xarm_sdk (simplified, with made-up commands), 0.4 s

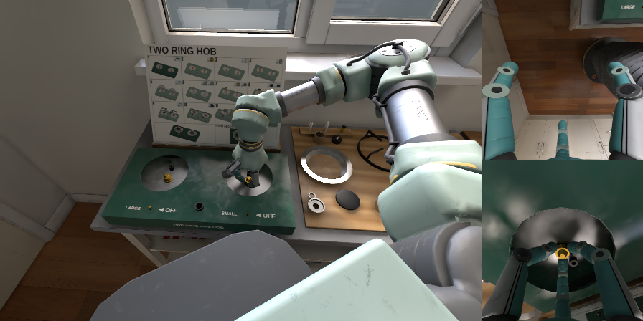R 425 -216 43, 0 0 -100, 100 -10 0, 20, tips 0 -18 148, 15 8 148, -16 9 148. L 419 370 286, 0 0 -100, 0 -100 0, 142, tips 0 82 147, 71 -41 147, -71 -41 147. Base. Head -25 49. Camera 96 -33 559, 59 -28 -75, -43 -90 0
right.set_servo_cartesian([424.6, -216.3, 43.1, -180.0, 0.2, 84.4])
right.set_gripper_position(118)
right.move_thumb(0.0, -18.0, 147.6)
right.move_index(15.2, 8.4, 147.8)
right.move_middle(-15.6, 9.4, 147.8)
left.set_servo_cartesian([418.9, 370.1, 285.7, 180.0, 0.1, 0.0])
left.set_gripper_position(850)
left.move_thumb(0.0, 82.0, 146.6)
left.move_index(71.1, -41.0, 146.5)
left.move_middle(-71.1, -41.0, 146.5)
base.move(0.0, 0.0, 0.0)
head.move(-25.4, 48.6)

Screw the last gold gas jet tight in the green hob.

right.set_servo_cartesian([424.5, -216.4, 42.1, -179.9, 0.3, 30.3])
right.set_gripper_position(15)
right.move_thumb(0.0, -5.6, 139.9)
right.move_index(-2.2, 0.3, 137.6)
right.move_middle(1.8, -1.3, 136.1)
left.set_servo_cartesian([419.3, 370.0, 285.5, 180.0, 0.1, 0.0])
